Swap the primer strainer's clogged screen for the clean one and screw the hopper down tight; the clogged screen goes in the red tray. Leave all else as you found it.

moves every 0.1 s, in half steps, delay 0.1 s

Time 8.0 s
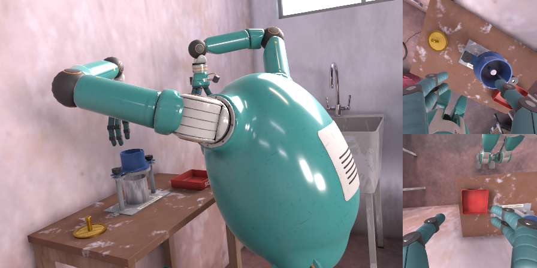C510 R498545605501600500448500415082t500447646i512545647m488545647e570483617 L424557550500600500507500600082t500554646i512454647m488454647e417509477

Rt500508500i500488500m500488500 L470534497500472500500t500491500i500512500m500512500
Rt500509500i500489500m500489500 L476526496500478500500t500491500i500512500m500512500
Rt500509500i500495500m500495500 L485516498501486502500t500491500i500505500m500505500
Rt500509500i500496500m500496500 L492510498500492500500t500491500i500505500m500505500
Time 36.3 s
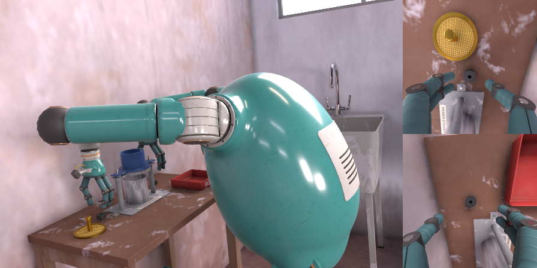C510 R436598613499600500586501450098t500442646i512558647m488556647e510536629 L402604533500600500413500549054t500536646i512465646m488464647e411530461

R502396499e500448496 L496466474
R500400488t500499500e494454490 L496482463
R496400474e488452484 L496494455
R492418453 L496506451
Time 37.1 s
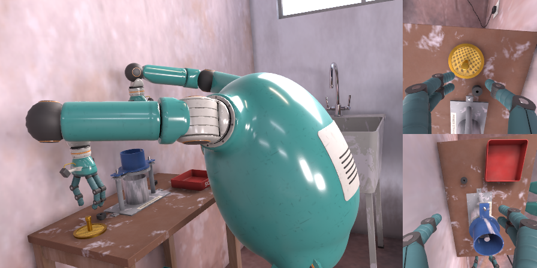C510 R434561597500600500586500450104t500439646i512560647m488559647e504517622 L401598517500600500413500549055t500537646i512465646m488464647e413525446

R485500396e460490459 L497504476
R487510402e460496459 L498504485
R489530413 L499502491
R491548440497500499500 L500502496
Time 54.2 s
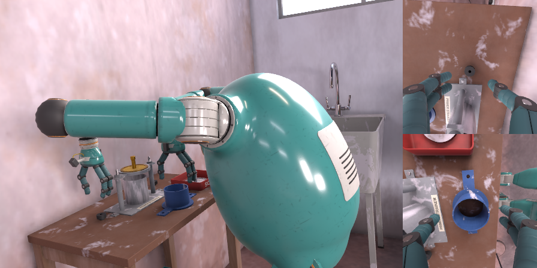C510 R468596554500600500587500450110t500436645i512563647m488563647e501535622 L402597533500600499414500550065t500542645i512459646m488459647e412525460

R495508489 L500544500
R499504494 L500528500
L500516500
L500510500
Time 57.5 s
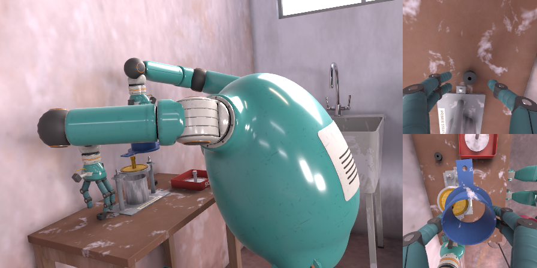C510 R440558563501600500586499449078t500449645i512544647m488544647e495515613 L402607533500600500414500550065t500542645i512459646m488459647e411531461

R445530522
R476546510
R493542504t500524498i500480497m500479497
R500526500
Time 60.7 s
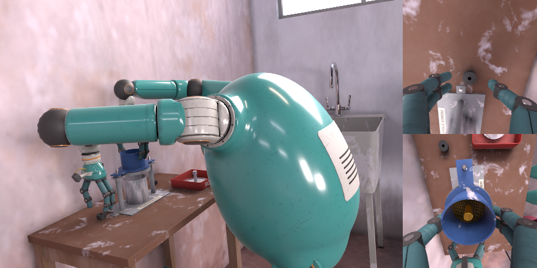C510 R430575567501600500586499449078t500449645i512543647m488544647e491525611 L402607533500600500414500550065t500542645i512459646m488459647e411531461

Rt500498500i500501500m500501500
Rt500498500i500503500m500503500
R500500500t500497500i500504500m500504500
R500494500t500494500i500510500m500509500
R500474500t500495500
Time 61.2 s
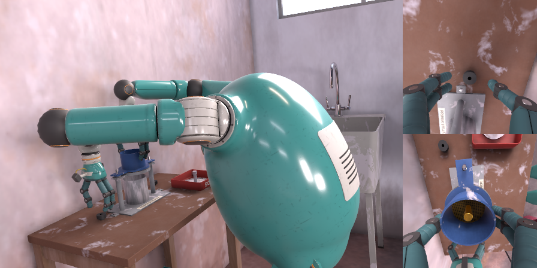C510 R430575567501600500586499449084t500445645i512546647m488547647e491526611 L402607533500600500414500550065t500542645i512459646m488459647e411531461

R502452503501500502500t500499500e504468500
R505442523501498502500t500502500e514464508
R506442548501498502500e523470519
R509462576e534484533
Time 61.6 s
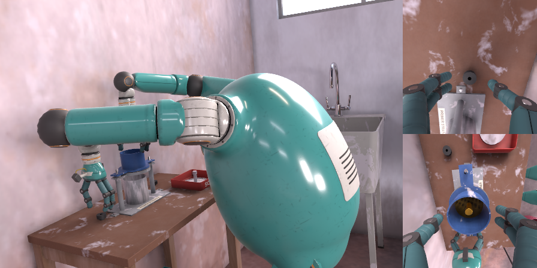C510 R431567569501600500586500449095t500442645i512555647m488554647e492520611 L402607533500600500414500550065t500542645i512459646m488459647e411531461

R513490598500500500500e542500545
R513500609e544504545
R515504608e544506541
R514504607e543504535
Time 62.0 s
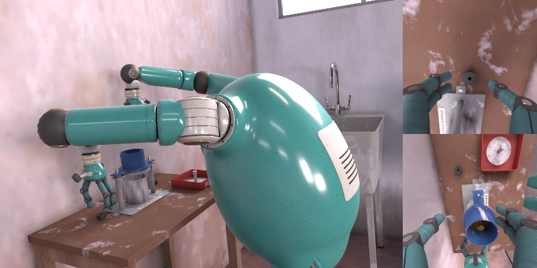C510 R433562589500600500586500449094t500443645i512555647m488554647e500519620 L402607533500600500414500550065t500542645i512459646m488459647e411531461

R514518602
R510548581
R506578555
R502598527
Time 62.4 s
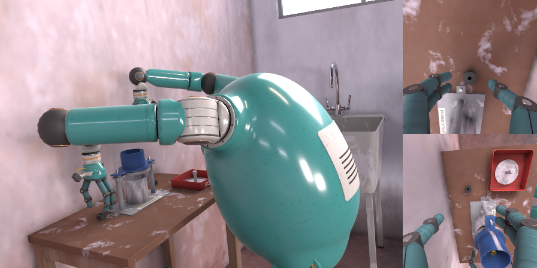C510 R436567609500600499586499450094t500443645i512555647m488554647e508522626 L402607533500600500414500550065t500542645i512459646m488459647e411531461

R501604509
R500604500501500502500e506544506
R499602498
R500586500
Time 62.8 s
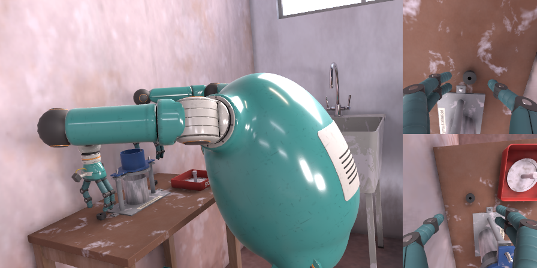C510 R436589613500600500586500450094t500443645i512555647m488554647e510533629 L402607533500600500413500550065t500542645i512459646m488459647e411531461

R500570500
R500546500
R500528500
R500516500
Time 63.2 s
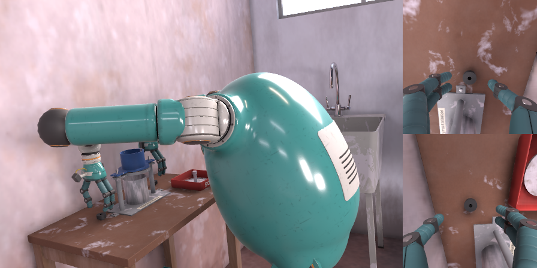C510 R436605613500600500586500450094t500443645i512555647m488554647e510540629 L402607533500600500414500550065t500542645i512459646m488459647e411531461

R500508500
R500504500
hold
hold
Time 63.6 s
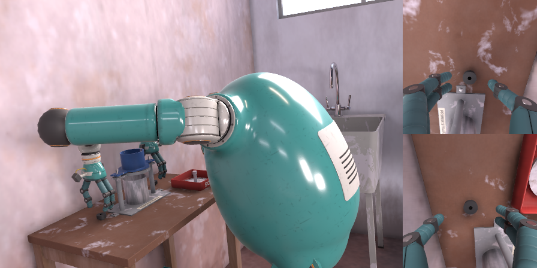C510 R436607613500600500586500450094t500443645i512555647m488554647e510542629 L402607533500600500414500550065t500542645i512459646m488459647e411531461

hold
R502512503t500510500i500492500m500492500 L501514502t500492500i500508500m500508500
R506526506t500513500i500489500m500488500 L504526502t500488500i500512500m500512500
R506532506i500489500m500488500 L504532502t500488500i500512500m500512500
R503528505t500506500i500489500m500488500 L502528503t500488500i500512500m500512500
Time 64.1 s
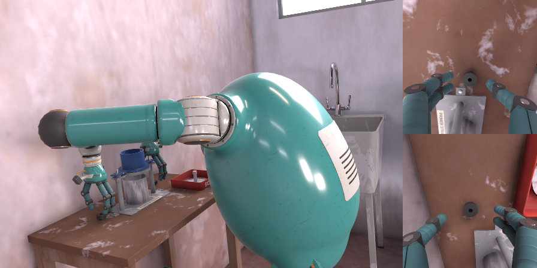C510 R437610614500600500586500450081t500451645i512549647m488548647e510543629 L403610533500600500413500550053t500536646i512465647m488465647e411533462

R502522503t500504500i500489500m500488500 L501522502t500488500i500512500m500512500
R501514502t500504500i500488500m500488500 L500514500t500492500i500508500m500508500
R500506500t500506500i500488500m500488500 L500506500t500492497i500506498m500507498
Rt500511500i500488500m500488500 Lt500481492i500515495m500515495
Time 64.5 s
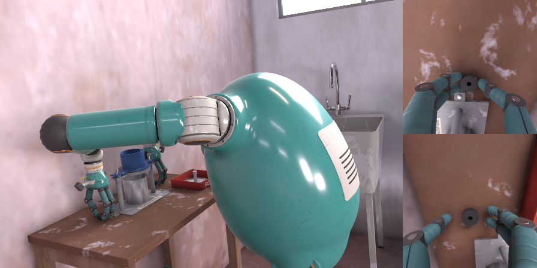C510 R437615614500600500586500450060t500458645i512536647m488534647e511546629 L403615534500600500414500550026t500522646i512478647m488478647e411535463

Rt500512500i500487500m500488500 Lt500471486i500522491m500523491
Rt500512500i500488500m500489500 Lt500471485i500523491m500525490
Rt500512500i500494500m500495500 Lt500477490i500518494m500521492
Rt500512500i500495500m500496500 L500500500t500481492i500514495m500519493
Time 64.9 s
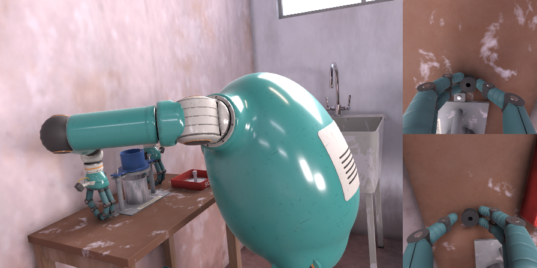C510 R437615614500600500586500450037t500469645i512524647m488522647e511546629 L403615534500600500414500550020t500518644i512482645m488479646e411535463

Rt500507498i500493498m500493498
Rt500516493i500483494m500483494
Rt500526487i500475489m500475489
Rt500524489i500479491m500479491
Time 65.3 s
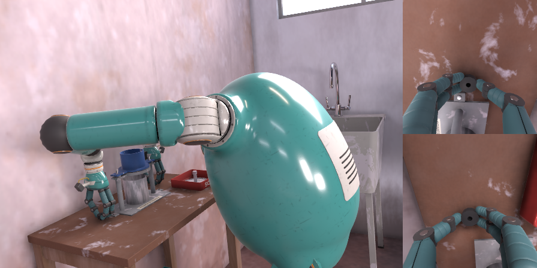C510 R437615614500600500586500450023t500477645i512517647m488517647e511546629 L403615534500600500414500550021t500519644i512482646m488479646e411535463

Rt500525489i500479491m500479491
hold
R500498500 L500498500
R500482500 L500484500t500481492m500518494
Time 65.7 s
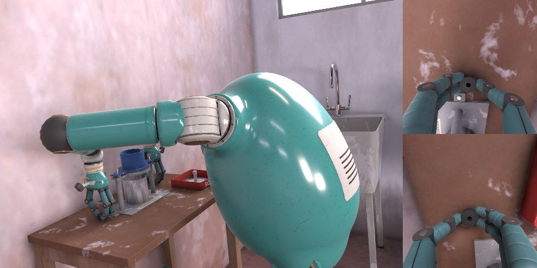C510 R437615614500600500586500450021t500478645i512517646m488516646e511546629 L403615534500600500414500550021t500519644i512482646m488479646e411535463

R500462500 L500466500
R500438500e500462504 L500446500
R502422499502500499500 L500432500
R500406500t500524490 L500416500
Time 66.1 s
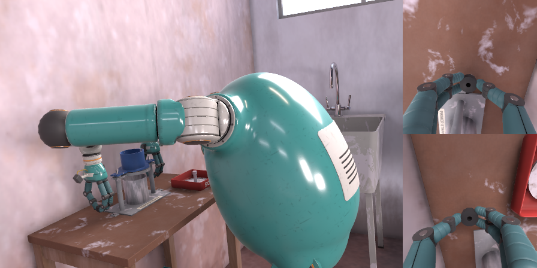C510 R437605614499600500586500450021t500478645i512517646m488516646e511541629 L403606534500600500413500550021t500519644i512482646m488479646e411532462

R501400497 L502408499
R500394496m500480492 L500402500
R502400487 L504404502e507450500
R504420457 L517414516t500482493
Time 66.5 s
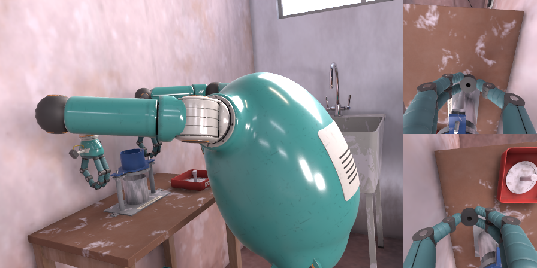C510 R437586614500600501586501450021t500478645i512517646m488516646e511531629 L403588534500600500414500550021t500519644i512482646m488479646e412523460

R508446425e485468488 L532430532
R509474408499500498500e482480485 L547456549
R510494405e478492483 L553482556
R508502418 L547502549
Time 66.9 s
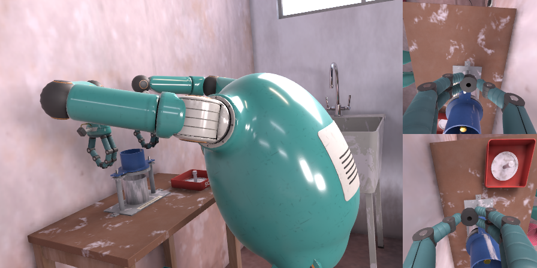C510 R439573600500600501586500449021t500478645i512517646m488516646e508524627 L409573540500600500413500550021t500519645i512482645m488480646e414515466

R508504436 L535508535t500482493i500513496m500516494
R506512464 L518514517
R501516486 L507514507i500512496
R499516498t500523490i500480492 L501512502t500483493
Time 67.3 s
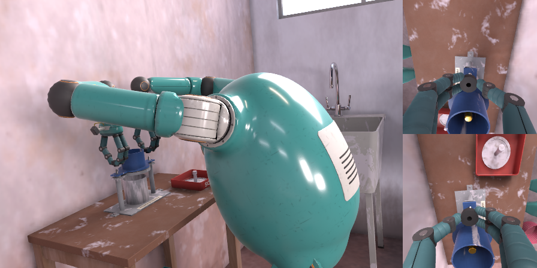C510 R441575586500600501586500449021t500478645i512517646m488516646e505525624 L417574548500600500413500550021t500519645i512482646m488480646e415515474

R500510500 L500508500
hold
hold
L500500500
hold
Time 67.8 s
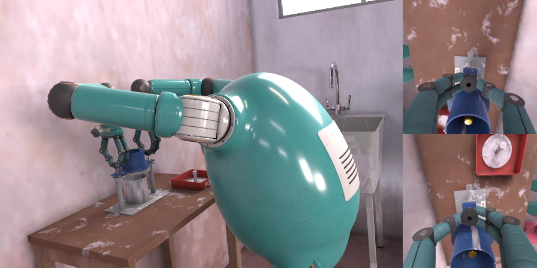C510 R441576586500600501586500449021t500478645i512517646m488516646e505526624 L417576548500600500413500550021t500519645i512482646m488480646e414516474

hold
R500502500498498501500 L497502499
R501504502 L494504499
R503506501
R502506499 L500504500
R500506500 L500506500
